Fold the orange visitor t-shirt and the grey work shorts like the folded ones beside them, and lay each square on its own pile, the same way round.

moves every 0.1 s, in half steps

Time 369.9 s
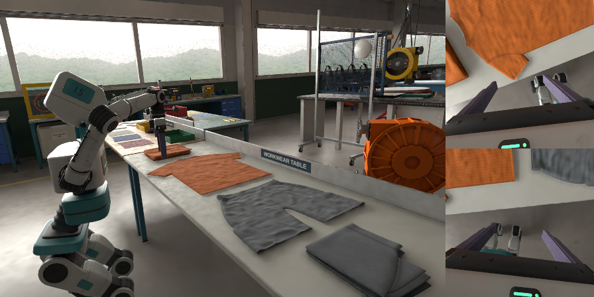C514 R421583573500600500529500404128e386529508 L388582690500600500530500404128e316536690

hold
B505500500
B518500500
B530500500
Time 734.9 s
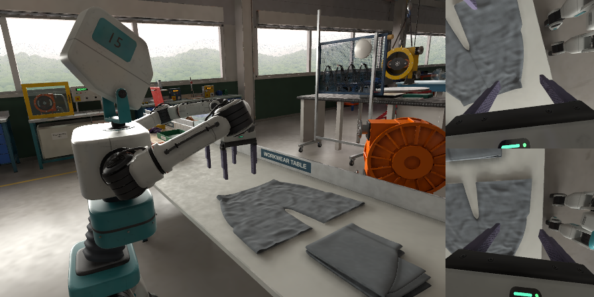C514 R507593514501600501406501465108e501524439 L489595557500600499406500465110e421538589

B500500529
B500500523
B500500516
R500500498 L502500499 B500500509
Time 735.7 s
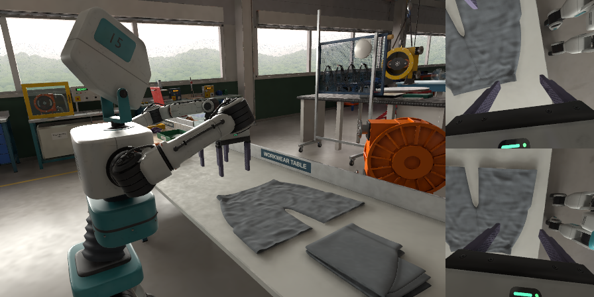C514 R503593523501600501409501458108e503524447 L482595564500600500410500457110e412538591

R504500493498500500500 L501506502500500500497
R510500482496498499500 L504512507500498500490
R522500466493498496500 L509522512
R529498453491498494500 L512530517500498500481
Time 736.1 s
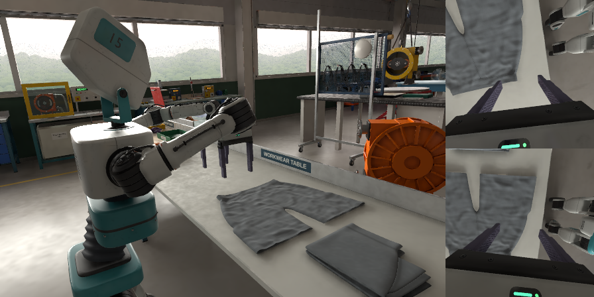C514 R506593517503600497410501457108e503524445 L483599566500600499410499456092e412539591

R536498441489496495500 L513538522500496500500
R542498434487496495500 L517542524500496500491
R543498432485496492500 L516544526500496500500
R543498432485496492500 L516544526502496499491
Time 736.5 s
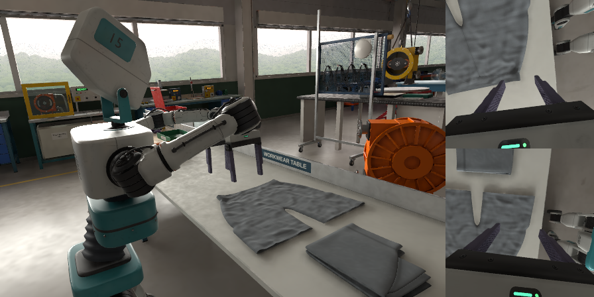C514 R515593503508599488411501454108e505523437 L486608572500600499412499453074e414544591

R543498432485496492500 L516542526502496499500
R543498432485496494500e501492469 L519542525500496500491
R542498434485496494500e499490467 L519544525500496500500
R542498434485496492500 L516544526500496498493
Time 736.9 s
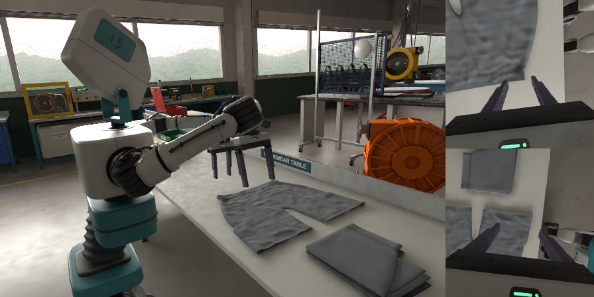C514 R525592488513597478413500451108e506521430 L490618577500600500413499451057e416549590

R539500439487496493500 L515538524500496498500
R533500448489498495500 L512534519500498500497
R524498460491498496500 L511524513500498500500
R514498477495498497500 L506516510
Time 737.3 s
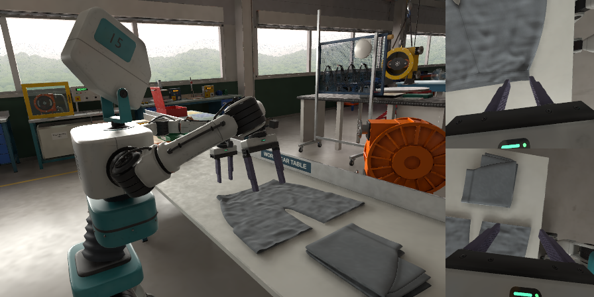C514 R531592478517594472414500449108e507521424 L493624581500600499414499449054e418552589

R505500489 Le502494499
hold
hold
hold
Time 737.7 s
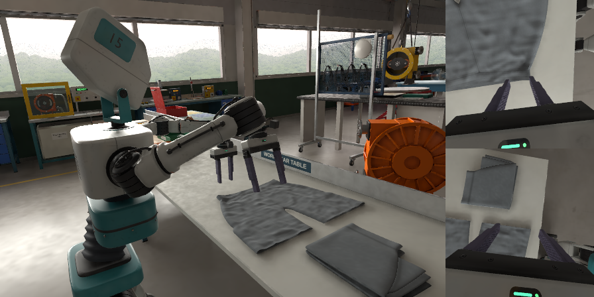C514 R531592477517594471414500449108e507521423 L493625581500600500414500449054e418552589

R498506501 L500502500
R494516501503500503491
R489532502507500504500 L501506502
R485546503511500507479 L501510502
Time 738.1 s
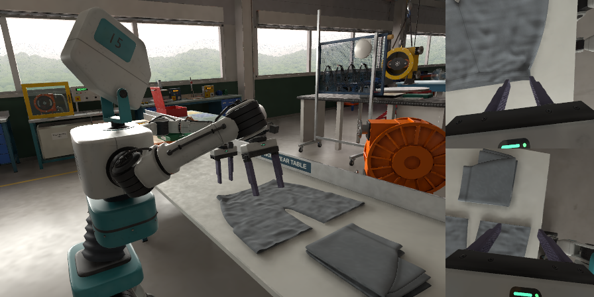C514 R530597478516595474414500449091e507523422 L493626582500600499414500449054e418552589

R481558502514500509500 L501516502
R477566501516500510488 L503520503
R479570501516502510500e509530469 L503522503
R481572504516502510488 L501524502502500499500
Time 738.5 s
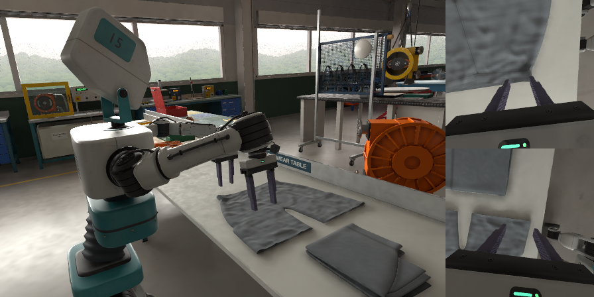C514 R525612478508599485414500449066e510530415 L494630582500600500414500449054e419554588

R483572502516500510500 L500528502
R487572501516500510491 L502528500
R491572502517500508500 L502530500
R493572503515500508500 L500532500
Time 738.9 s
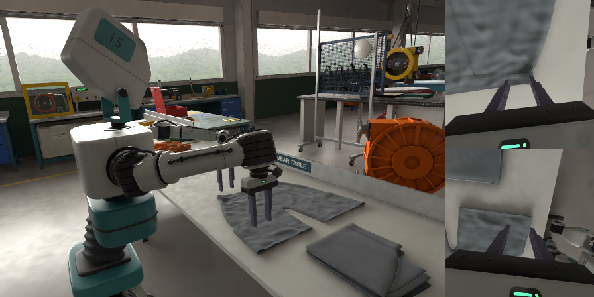C514 R523628478501600497414500449054e511539409 L494637582500600500414500449054e419557588

R494572501 L500534502
R496572499e505528505 L500536502
R498564501502500500500e504522509 L500536500
R498552501 L500532500
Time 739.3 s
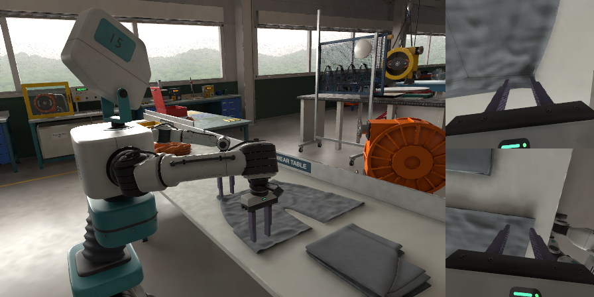C514 R522643478500600500414500449054e512546410 L494644583500600500414500449054e420561587

R498536500 L500524500
R500522500 L500514500
R502510500
hold
